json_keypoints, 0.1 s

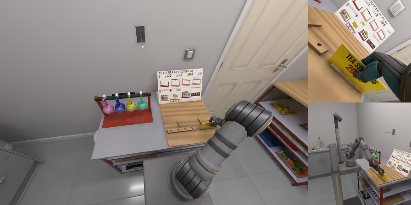R 357 -324 885, 12 0 -99, 99 -1 12, 0, tips 13 32 104, 20 43 105, 5 43 105. Base. Head -8 47. Camera 18 147 1553, 68 -9 -73, -14 -99 0
{"arm": {"points": [342.7, -324.1, 1004.4, 347.4, -324.2, 884.0, 367.3, -324.3, 886.5], "thumb": [13.1, 31.9, 103.7], "index": [20.3, 42.8, 105.3], "middle": [4.9, 43.3, 104.7]}, "base": [0.0, 0.0, 0.000], "head": [-0.139, 0.821]}

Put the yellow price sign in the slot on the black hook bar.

{"arm": {"points": [342.4, -323.3, 1014.1, 347.1, -323.4, 893.8, 367.0, -323.5, 896.2], "thumb": [14.7, 43.4, 99.7], "index": [18.5, 36.4, 102.8], "middle": [4.4, 38.5, 102.6]}, "base": [0.0, -0.2, 0.000]}
